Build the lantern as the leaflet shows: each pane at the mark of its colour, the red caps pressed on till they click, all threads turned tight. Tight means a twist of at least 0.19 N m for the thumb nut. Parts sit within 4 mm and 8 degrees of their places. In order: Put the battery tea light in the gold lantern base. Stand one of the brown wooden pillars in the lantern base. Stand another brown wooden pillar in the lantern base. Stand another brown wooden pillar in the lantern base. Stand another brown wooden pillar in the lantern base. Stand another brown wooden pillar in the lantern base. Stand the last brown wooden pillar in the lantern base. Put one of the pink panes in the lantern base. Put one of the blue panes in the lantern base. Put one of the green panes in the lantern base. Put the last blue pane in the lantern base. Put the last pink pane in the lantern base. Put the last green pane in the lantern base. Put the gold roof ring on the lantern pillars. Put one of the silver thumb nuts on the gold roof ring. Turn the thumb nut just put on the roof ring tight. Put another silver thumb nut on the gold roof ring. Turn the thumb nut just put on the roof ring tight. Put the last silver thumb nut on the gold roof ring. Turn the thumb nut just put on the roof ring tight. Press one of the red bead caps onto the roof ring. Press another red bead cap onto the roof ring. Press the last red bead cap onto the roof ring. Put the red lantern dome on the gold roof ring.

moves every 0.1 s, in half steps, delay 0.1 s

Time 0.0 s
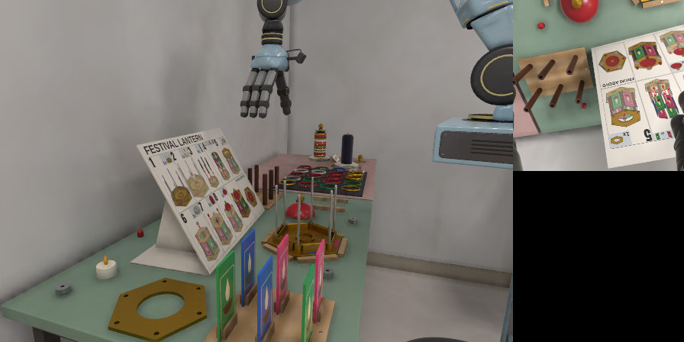C513 R512509494500600499443500418152t500408676i530590678m500590678r470590678e608375486

hold
R484502483500510500500t500503500i500497500m500497500r500497500
R457504455500524500500t500507500i500493500m500493500r500493500
R428506427498540499500t500510500i500490500m500490500r500490500
R410508409498550499500t500511499i500490499m500490499r500490499
R403508401498554499500t500509499i500490499m500490499r500490499
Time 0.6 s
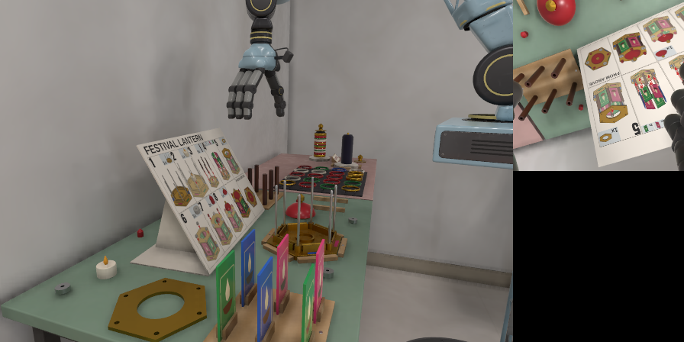C513 R500510481501600498425500434138t500418676i530579678m500579678r470579678e598379484

R401508400500556500500t500507500i500490500m500490500r500490500
R402508399499556502500t500506500i500490500m500490500r500490500
R402508399499556502500t500507500i500489500m500489500r500489500
R401508400497556501500t500507500i500489500m500489500r500489500
R399508399497556501500t500508499i500488500m500488500r500488500
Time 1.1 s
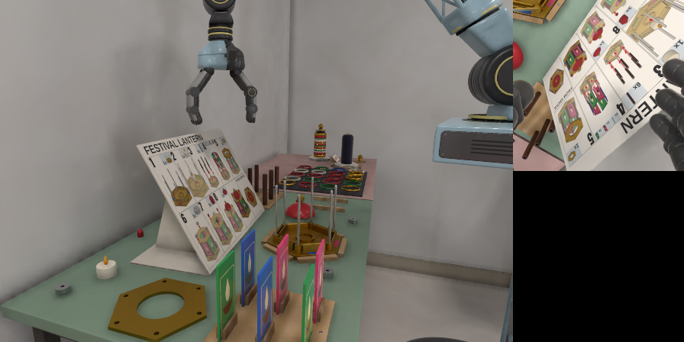C513 R475512456501600497402501478112t500428676i530563678m500563678r470563678e576390472

R401508400498556504500t500508499i500488500m500488500r500488500
R402508399498556504500t500509500i500488500m500488500r500488500
R402508399498556504500t500509500i500489500m500489500r500489500
R401508400498556504500t500510500i500489500m500489500r500489500
R403510401498556504500t500511500i500489500m500489500r500489500
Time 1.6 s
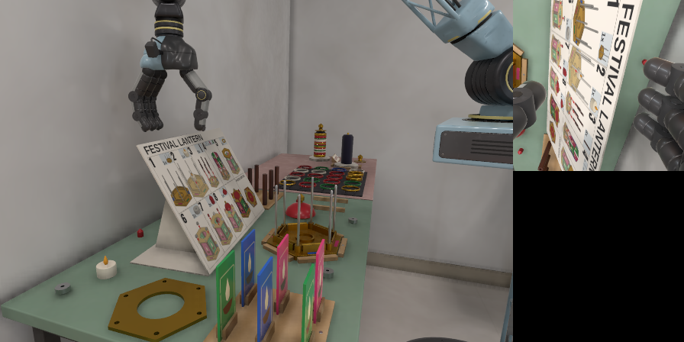C513 R450514430500600496404501528083t500440676i530546678m500546678r470546678e558406455

R403514401498556504500t500511500i500495500m500495500r500495500
R409534406498552504500t500510500i500496500m500496500r500496500
R418558420498546504500t500511500
R435584436498536504500t500501500i500499500m500499500r500499500e451606435
R454608456498526504500t500505500i500496500m500496500r500496500
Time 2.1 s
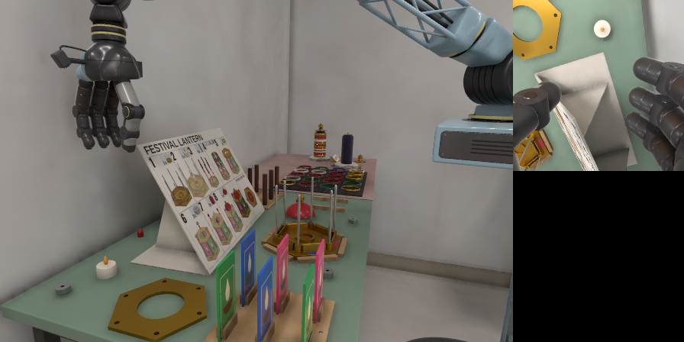C513 R429525408498600496425501566063t500453676i530539678m500539678r470539678e541434437

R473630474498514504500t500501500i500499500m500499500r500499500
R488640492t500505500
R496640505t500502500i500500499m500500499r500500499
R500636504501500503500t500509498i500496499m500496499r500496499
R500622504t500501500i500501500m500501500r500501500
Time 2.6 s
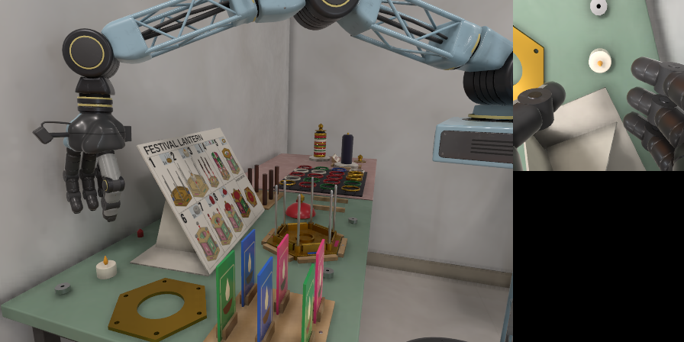C513 R425559403497600496429500571057t500457676i530537677m500537677r470537677e535453432

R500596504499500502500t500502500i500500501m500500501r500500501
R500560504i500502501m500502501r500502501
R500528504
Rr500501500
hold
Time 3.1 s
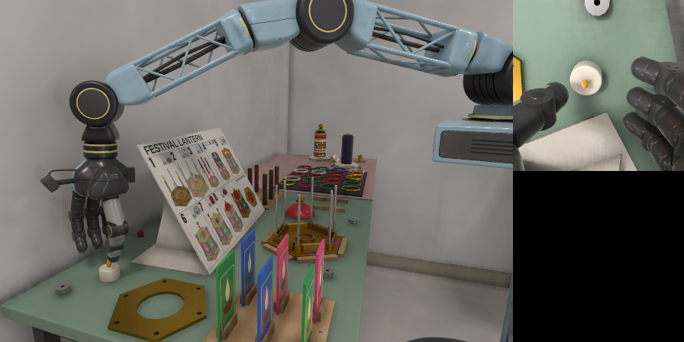C513 R425573404496600496429500571056t500459676i530538678m500538678r470538678e533461432

hold
hold
R504494495503482499500
R509490491503464499500
R514488484504448497500
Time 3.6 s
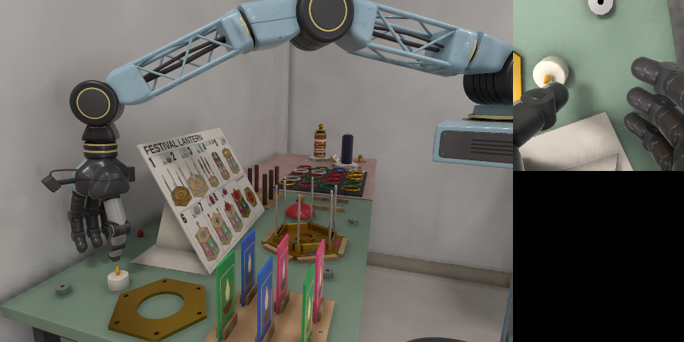C513 R426572403497600496421500562056t500459676i530538678m500538678r470539678e533460432

R516490485504438495500
R517492484506434496500
R515494483505434498500
R517496482505434498500
R517500484505432498500
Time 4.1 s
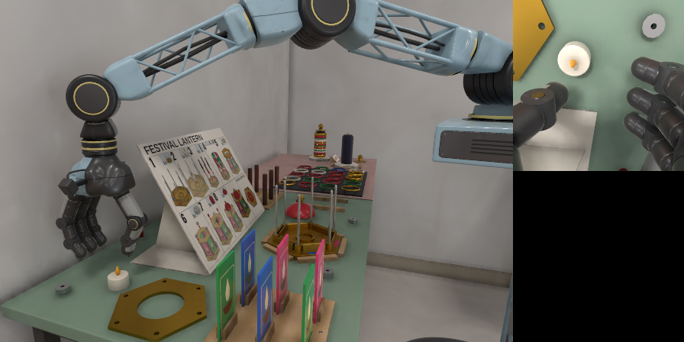C513 R430571399500600500400500510056t500459676i530538678m500538678r470539678e533459431

R517504482507432499500
R517504484506434501500
R517506482506438501500
R516508485506442501500
R512508488504452502500
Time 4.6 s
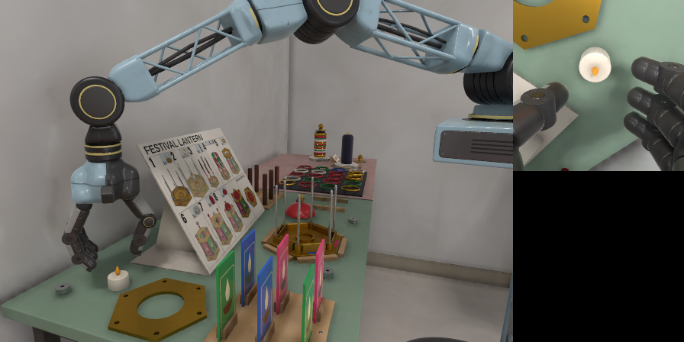C513 R434572395498600505411500454056t500459676i530538678m500538678r470539678e534456430

R509506491502466501500
R504502497502482501500
hold
hold
R502500501
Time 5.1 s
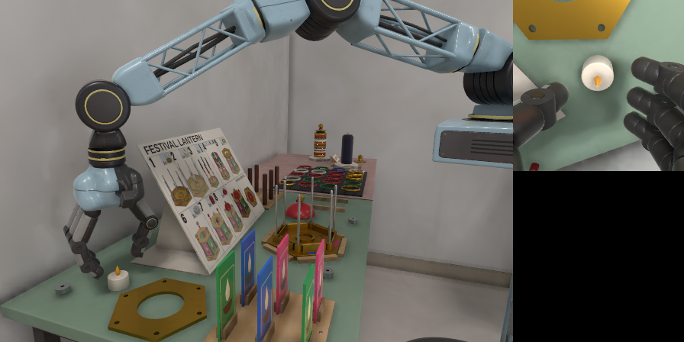C513 R435573393496600505420500440056t500459676i530538678m500538678r470539678e535454430

hold
R502508501t500503500i500496500m500496500r500496500
R504522502t500507500i500493500m500493500r500493500
R504536502t500510500i500490500m500490500r500490500
R502542501t500512500i500494500m500494500r500489500
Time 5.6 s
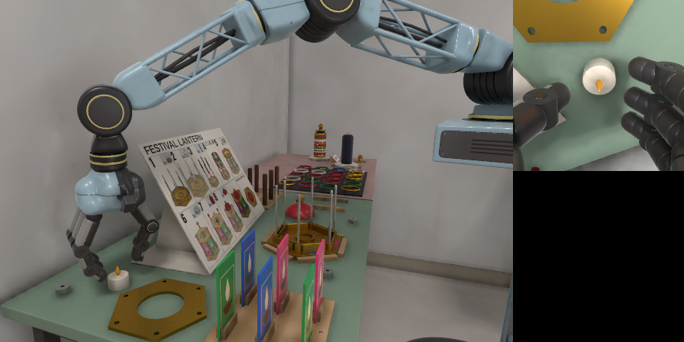C513 R436577394496600505420500441044t500464676i530532678m500532678r470533678e534456429

R500538500t500505500i500494500m500494500r500495500
R500528500t500505500i500495500m500495500r500495500
R500514500t500502500i500498500m500498500r500499500
Rt500506499i500498499m500497499r500497499
R502502501t500509497i500497498m500495498r500496498
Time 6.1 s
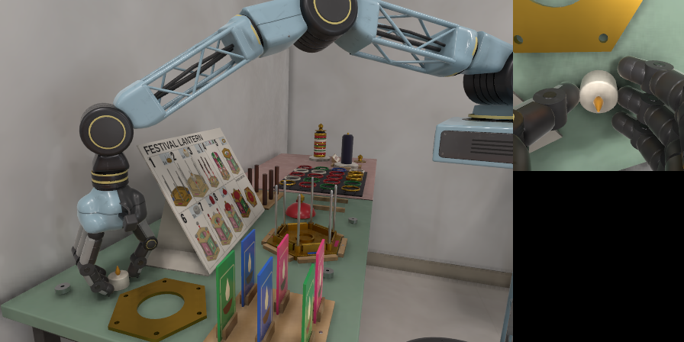C513 R436583394496600505420500441034t500471676i530526678m500528679r470525678e533460429

Rt500509497m500494498
Rt500509497i500496499m500492498r500496499
Rt500507498m500491498
hold
hold
R500464500
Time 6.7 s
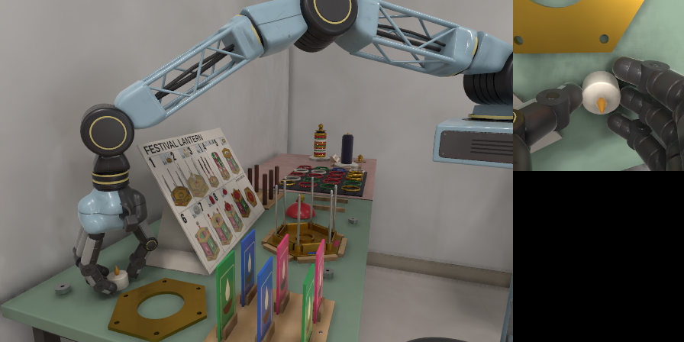C513 R436583394496600505420500441032t500474675i530521676m500529678r470520676e533460429

R500426500
R500386500
R505376503
R515370505
R533376509499498497500e533406529
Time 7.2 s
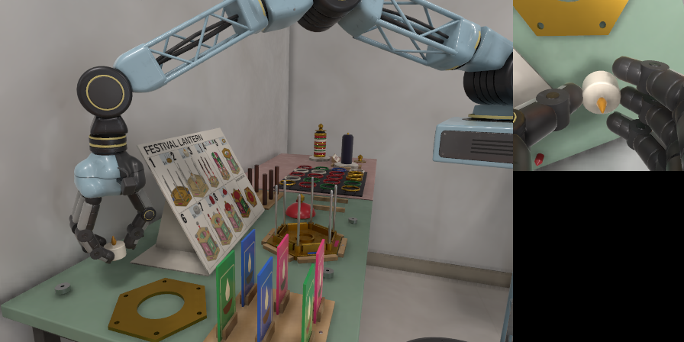C513 R436561394496600505420500440032t500474675i530521676m500529679r470520676e538443431

R557394516499496497500e542396542
R577418525501492498500
R596446530501490498500
R611468532501490498500
R622486537499490497500
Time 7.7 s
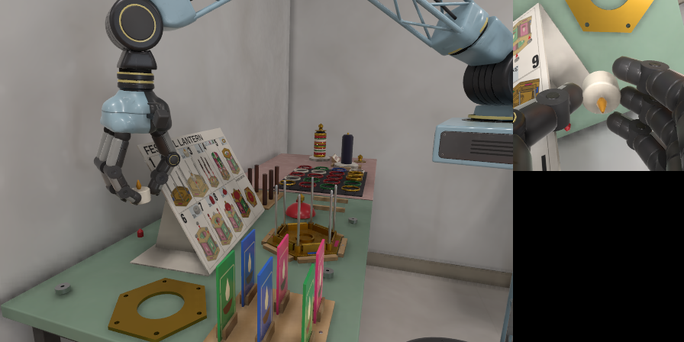C513 R454540399495600505423499436032t500474675i530521676m500529679r470520676e552415441

R626496542499490497500m500489497
R626500546499488497500
R624504552501488498500
R621506557501488498500
R620506563500490496500
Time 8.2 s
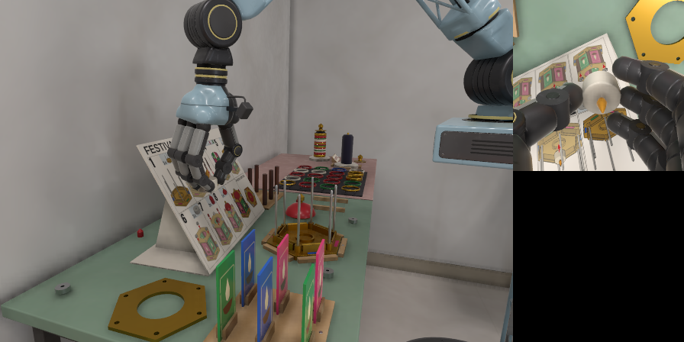C513 R485539410494600504430499428032t500474675i530521676m500529679r470520676e570394449

R616508568500490496500
R612510573499488497500
R611512574501488498500
R609510578501488498500
R605514578501490498500
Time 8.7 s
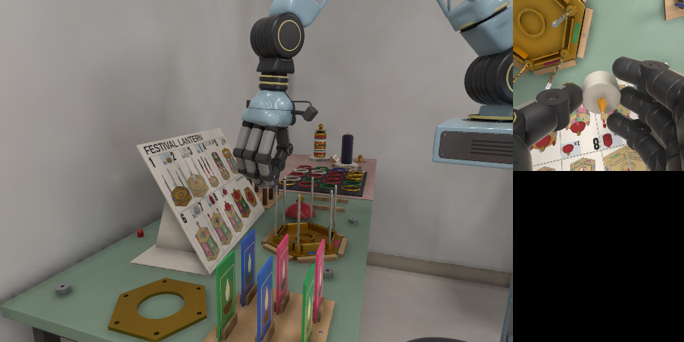C513 R513541428494600504438499422032t500474675i530521676m500529679r470520676e586382458

R598520577501490498500
R577528561501492498500
R549534536
R522530515499498497500
R506516505
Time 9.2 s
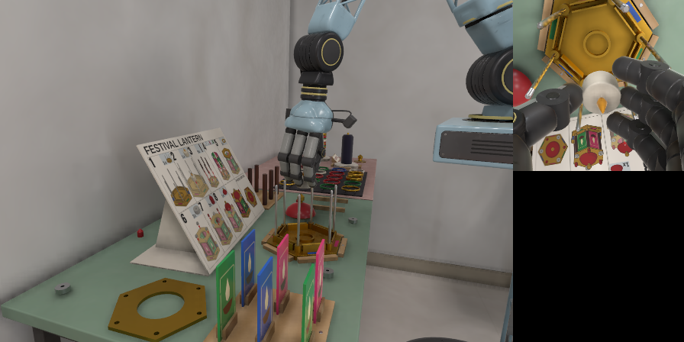C513 R532548443494600503443499418032t500474675i530521676m500529678r470520676e591379462

R501504503501500498500
hold
hold
R499532497
R500568496500502500500
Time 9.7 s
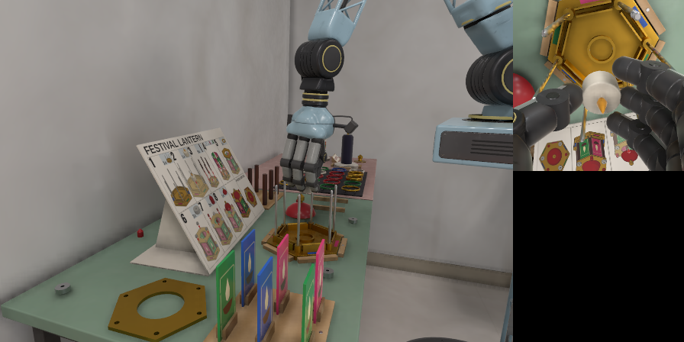C513 R533549443495600503443500418032t500474675i530521676m500529678r470520676e589381462

R499602493
R500608496
R506590496
R509564495
R506532496
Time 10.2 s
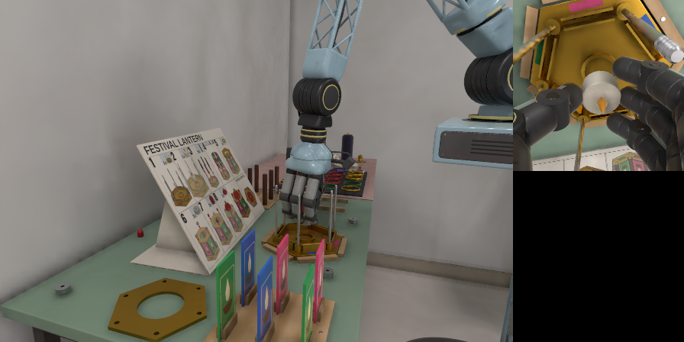C513 R533573442496600503443500418032t500474675i530521676m500529678r470520676e570394452

hold
hold
hold
hold
R500504500
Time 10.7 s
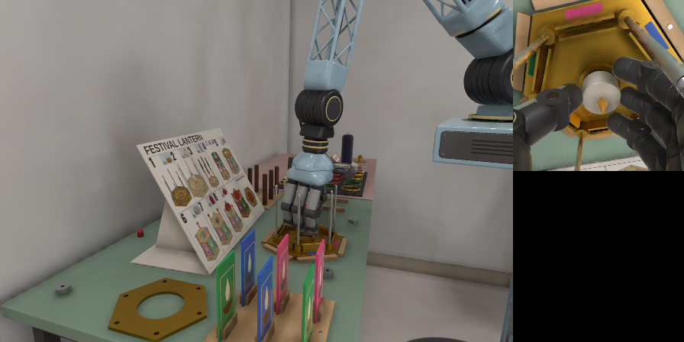C513 R534575442495600504443500418032t500474675i530521676m500529678r470520676e569395451

R499508502
R498510504
R496510503
R496510503
R496512503
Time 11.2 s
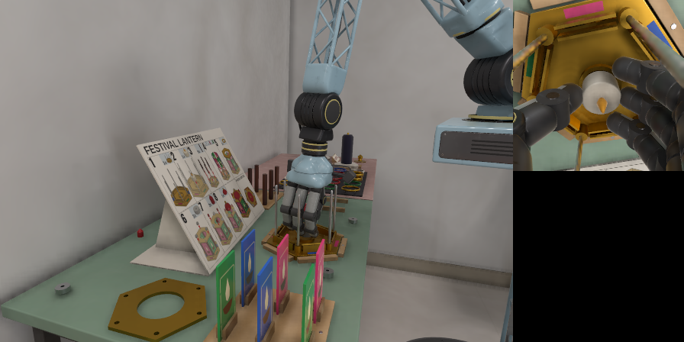C513 R533577442495600504443500418032t500474675i530521676m500529678r470520676e567397450

R496512505
R496510503
R500510500
R501510498
hold
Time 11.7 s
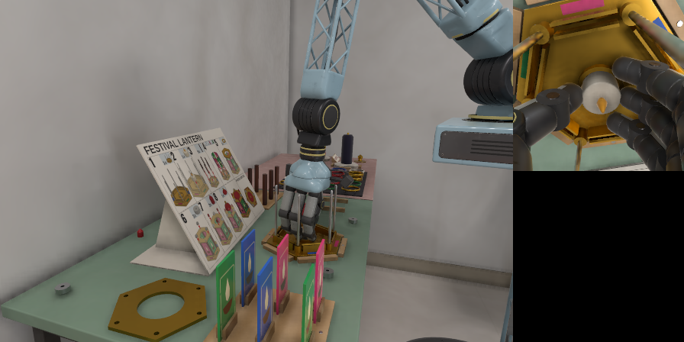C513 R533580443495600504443500418032t500474675i530521676m500529678r470520676e565399449

R499498502
hold
hold
Rt500506499m500489497
hold
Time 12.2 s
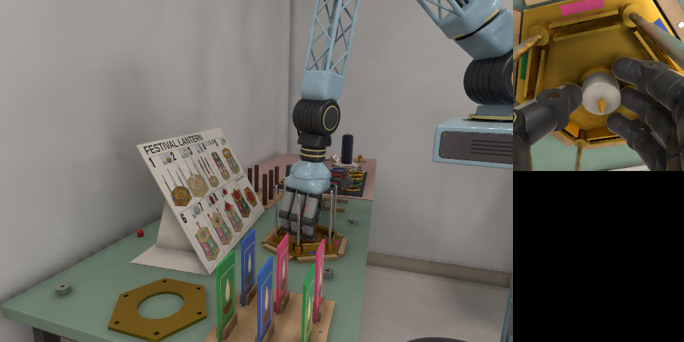C513 R532580443495600504443500418032t500474675i530521676m500529678r470520676e565399449

hold
R500500500t500504499m500493498
Rt500501500m500499500
Rt500499500i500501500m500501500r500501500
hold
R500498500t500499500i500502500m500501500r500502500
R500492500t500499500i500502500m500501500r500502500
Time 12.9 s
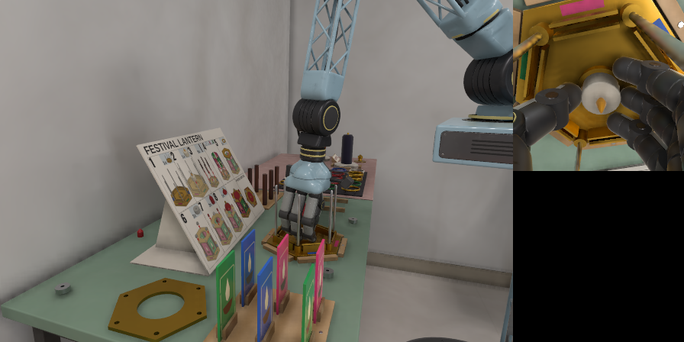C513 R532580443495600504443500418035t500472676i530521676m500531679r470521676e565399449

R500468500t500496499i500505500m500504499r500505500
R500442500t500494500i500508501m500504500r500508501
R502414501i500508501m500503500r500508501
R502398501i500506501m500501500r500507501
R502390501m500498500r500504501
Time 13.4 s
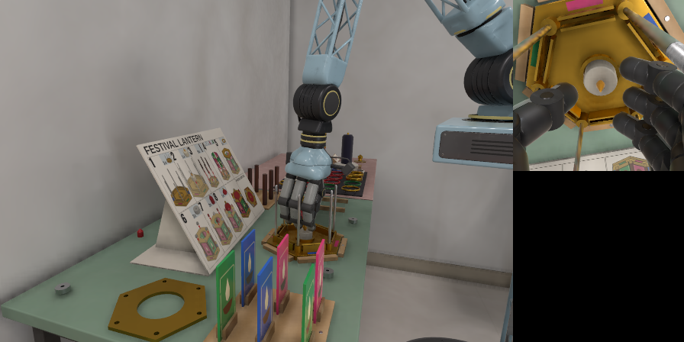C513 R532567443495600504443500418044t500467676i530530677m500534678r470529677e577388457

R500392500i500502501
R500406500
R500424500
R500456500
R500484500
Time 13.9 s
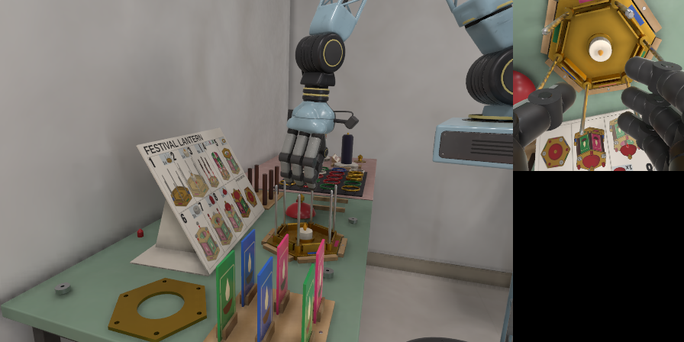C513 R533543443495600504443500418043t500466676i530532678m500532678r470532678e596377463

hold
hold
hold
Rt500496502i500505501m500503501r500505501
Rt500483505i500520503m500517504r500521503
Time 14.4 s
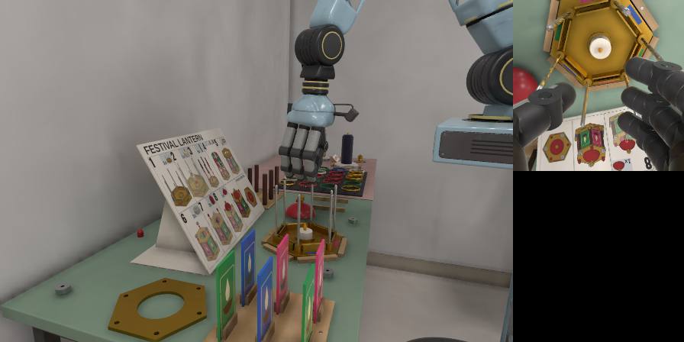C513 R532543443495600503443500418043t500466676i530532678m500533678r470532678e596377464

Rt500462505i500553501m500536504r500553501
Rt500449500i500580482m500549500r500580482
Rt500457496i500568477m500537497r500568477
Rm500525495
Rt500488496i500516488r500516488
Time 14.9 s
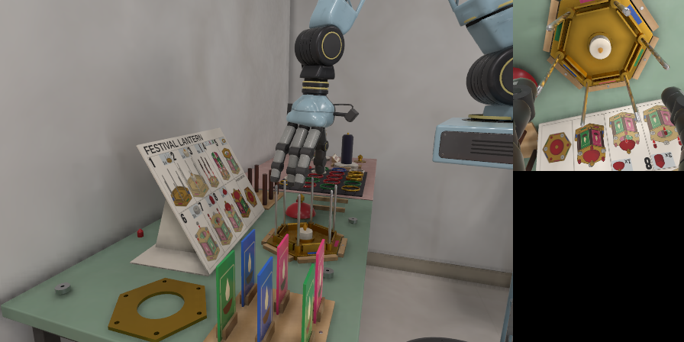C513 R532543443495600503443500418144t500416679i530615665m500583681r470615665e596377464

Rt500494497r500506495
hold
R498484510t500501499m500497500
R491456529500498500500t500506500m500493500
R485426550t500509500m500490500
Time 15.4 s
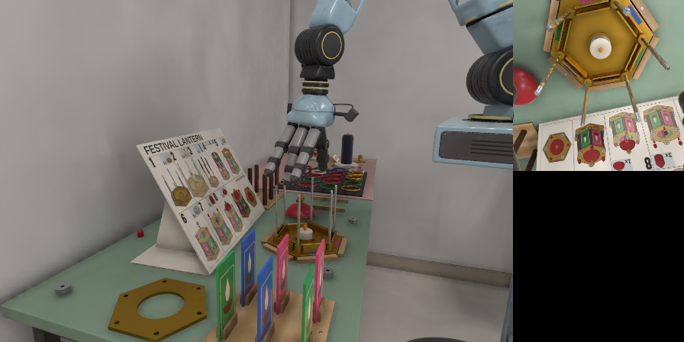C513 R532541444495600504443500418152t500410676i530622660m500588679r470625657e599375465

R481406564498496499500t500510500m500490499
R478396569496496498500t500510499m500490499
R477394573496496498500t500508499m500490499
R476394575498494499500t500507500m500490500
R475398577499492497500t500506500m500490500
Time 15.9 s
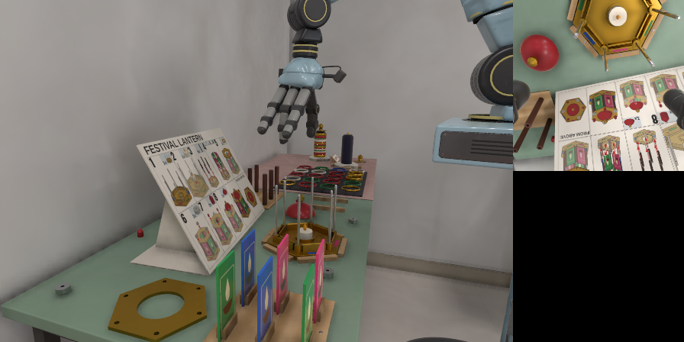C513 R527516460495600501446498416124t500424676i530622660m500571678r470625657e617369469

R474402583499490497500t500507500m500489500
R473408591499488497500t500508500m500488500
R469418598499482497500t500508500m500488500
R466430605497476496500t500508500m500489500
R463452615497470496500t500508500m500489500
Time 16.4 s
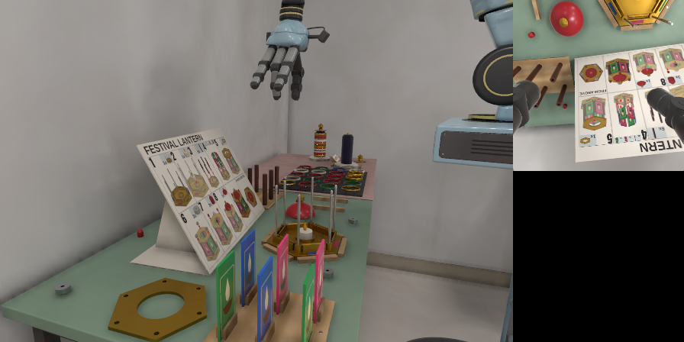C513 R520493482496600499457498410098t500433676i530622660m500555678r470625657e623368473

R462478623497464496500t500509500m500489500
R462514619499462497500t500509500m500488500
R465552607499464497500t500510500m500488500
R474586583498470499500t500509500m500488500
R483612554500480500500t500509500m500490500
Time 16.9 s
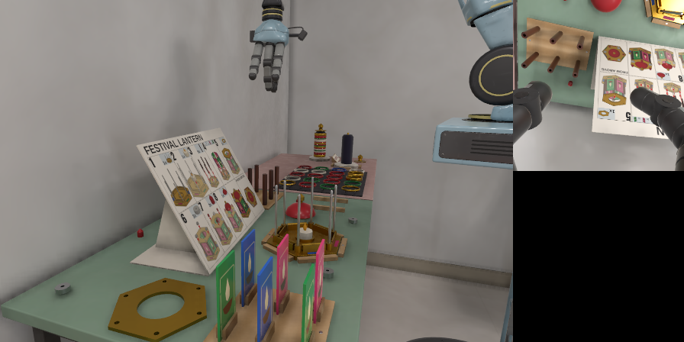C513 R511494510500600496487496401069t500445676i530622660m500538678r470625657e611375491

R491626529502490501500t500510500m500495500
R496632509t500511500m500497500
R499634502t500512500
R500634500t500512499
R501632498t500502499m500497499
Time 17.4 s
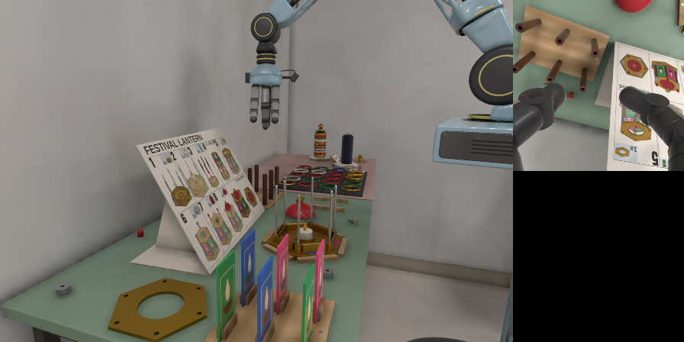C513 R509526516500600495493495400047t500460676i530622660m500530678r470625657e596386502

R501626498t500503499i500501499m500492498r500498502
R501610498t500502500i500503497m500500501r500500499
R501584498t500504500m500502501
R501552498t500504500r500501499
R501522498t500501500m500499499
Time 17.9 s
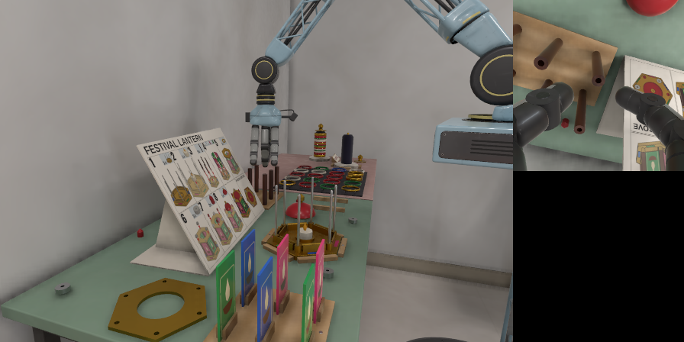C513 R509553516500600495493495400040t500465676i530621660m500528678r470621660e584397509

Rt500503499i500502498m500493498r500502498
R501500498t500502500i500504496m500501500r500503497
Rt500502500i500504497m500498500
R500504500t500500501i500505496m500501501
R498518499t500503501m500497501
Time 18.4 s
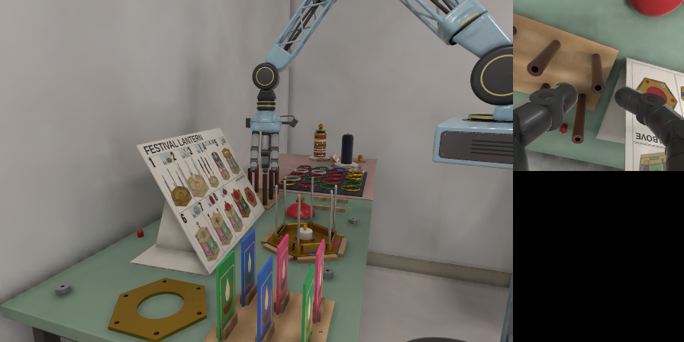C513 R509554516500600496493496400035t500468675i530622660m500526677r470620661e584397509

R497534496t500504501m500497501
R497542496t500505500m500496500
R498536499t500506500m500495500
R502522501t500506500m500495500
Rt500505500m500495500
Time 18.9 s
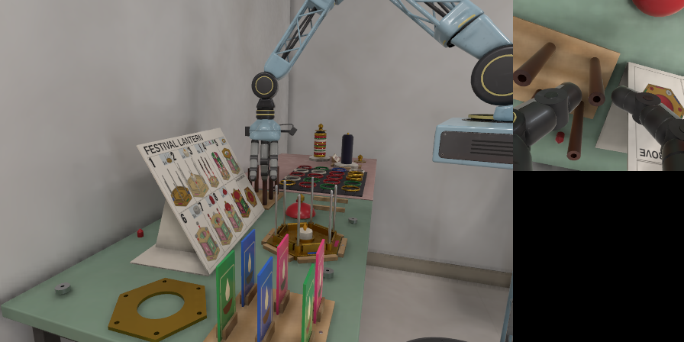C513 R508563515500600496493496400025t500473676i530623658m500521678r470620661e579402510

R500500500t500505500m500495500
Rt500506500m500495500
Rm500495500
Rt500505500
Rt500503499m500495498
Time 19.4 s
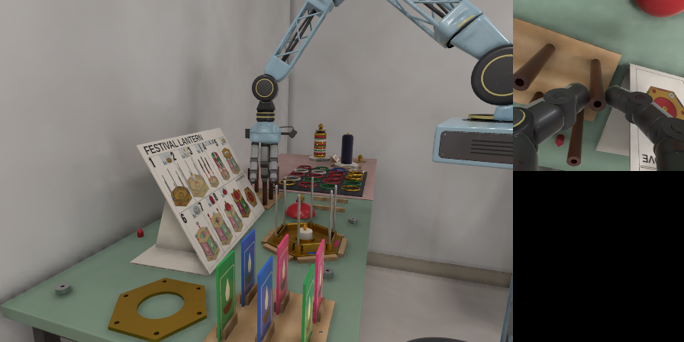C513 R508563515500600496493496400012t500480676i530623658m500516679r470620661e579402510

Rt500506497i500498501m500489495r500501499
Rt500510495i500494505m500482492r500497502
R500482496t500511495i500491507r500494505
R500450491t500511496i500493505m500482493r500493505
R500426467i500495503r500496503
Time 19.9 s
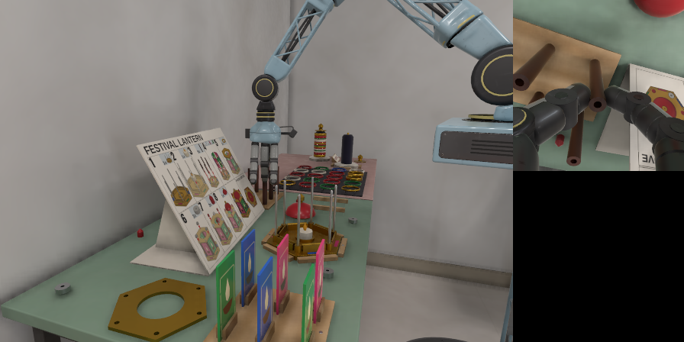C513 R508561515500600496493496400009t500481675i530613667m500514678r470613667e581399509

R498422428i500499501r500496502
R497430395i500501499r500496503
R494438380
R497442379m500483492r500495503
R499444380r500499500
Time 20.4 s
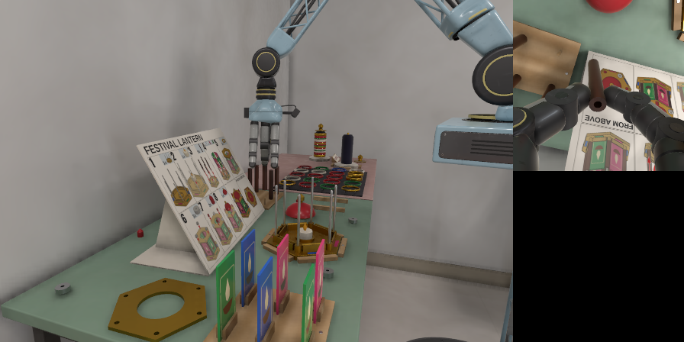C513 R508543493499600496493496400009t500481676i530604673m500514678r470608670e588388494

R506448379e521466432
R513452378i500505497r500498501e523468433
R520456377498498499500r500494503
R529460377
R536464377
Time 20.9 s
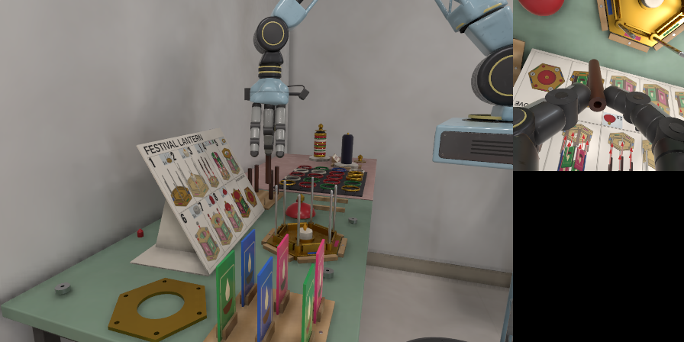C513 R511530462499600496494496400009t500481676i530606671m500514678r470602673e594379477

R542470378r500495502
R545476380
R547480385r500495502
R542490402
R531504430
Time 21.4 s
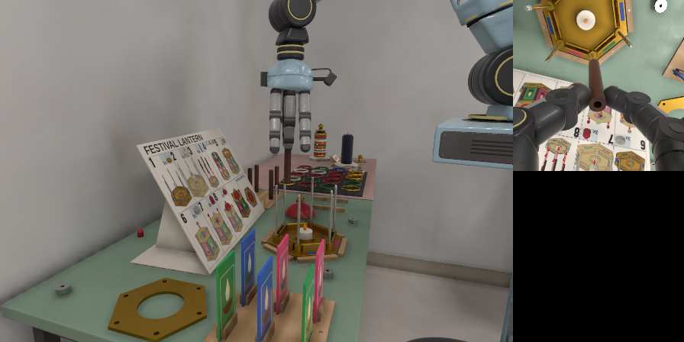C513 R522524432500600496494496400009t500481676i530608671m500514678r470596676e601374464

R516512461
hold
R502502496
hold
hold
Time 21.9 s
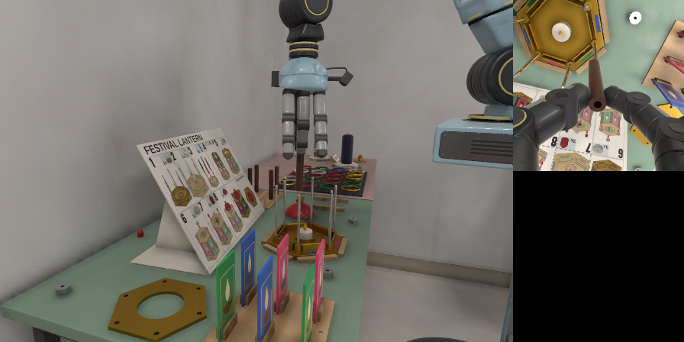C513 R526525425500600496494496400009t500481676i530608671m500514678r470595676e600374463

hold
R502504501497500501500
R503508499495500502500
R503510499
R500510500
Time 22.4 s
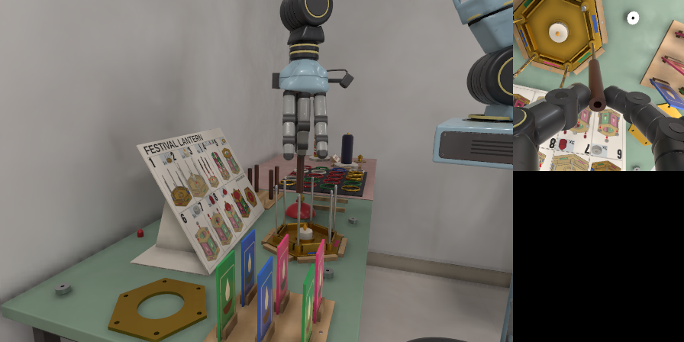C513 R526527425499600493494493400009t500481676i530608671m500514678r470595676e600375464

R500512500
R500512500
hold
hold
hold
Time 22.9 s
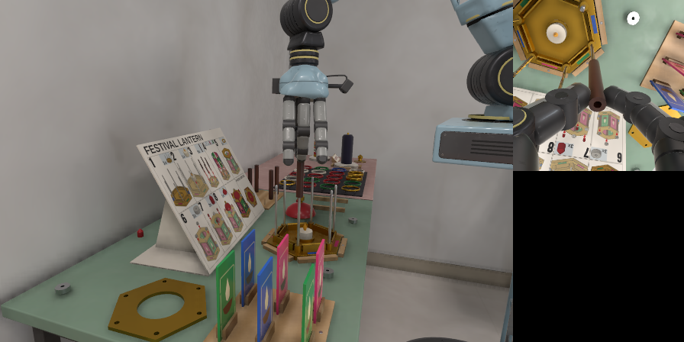C513 R526529425499600493494493400009t500481676i530608671m500514678r470595676e599375464

R502500501
R502504501
R502524501
R500546500
R500560500
R500558500
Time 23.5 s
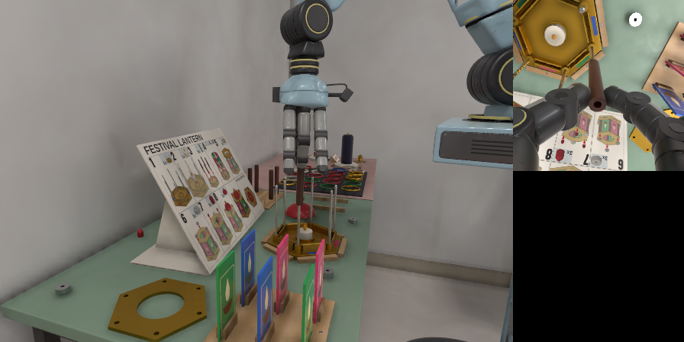C513 R526537425500600494494494400009t500481676i530608671m500514678r470595676e593379464

R500550500
R500546500
R499544502
R500542500
R502540501
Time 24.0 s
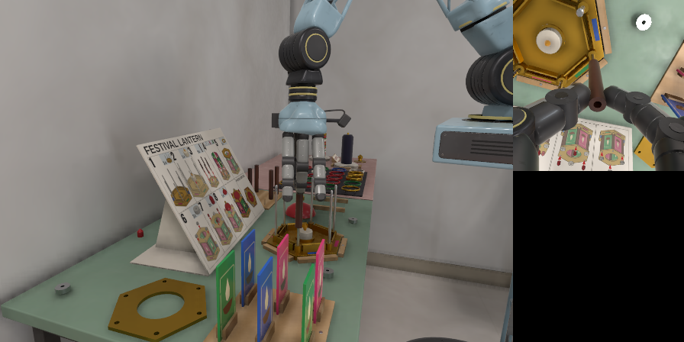C513 R526549425500600493494493400009t500481676i530608671m500514678r470595676e583384463

R500538500
R500538500
R500534500
R502522501
hold
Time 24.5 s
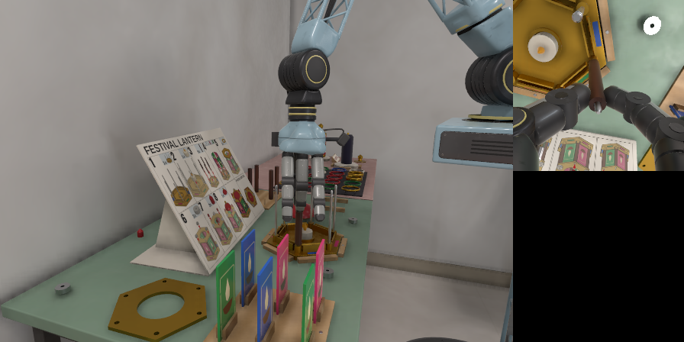C513 R526558425499600493494493400009t500481676i530608671m500514678r470595676e577389461

hold
hold
hold
R500500500t500506498m500491497
R500502500t500501500m500499500
